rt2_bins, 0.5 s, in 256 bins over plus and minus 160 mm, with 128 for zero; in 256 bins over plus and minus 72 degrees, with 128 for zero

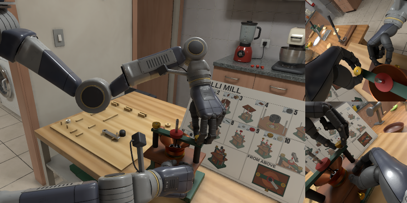R 512 -36 988, 44 80 -41, 88 -48 1, 0, tips 19 34 124, 17 55 124, 6 44 73, -10 40 64, -21 40 58. L 571 -30 1064, 0 0 -100, 4 100 0, 18, tips 15 -30 124, 24 -63 125, 6 -63 124, -10 -43 56, -22 -42 51. Base. Camera 269 -473 1392, 31 86 -40, 94 -33 3

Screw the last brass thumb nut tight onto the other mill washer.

0 128 128 128 128 128 128 246 128 128 128 128 128 128 128 128 128 128 128 128 128 128 128 128 128 128 128 128 92 248 128 128 128 128 128 128 128 130 128 128 128 128 128 128 128 128 128 128
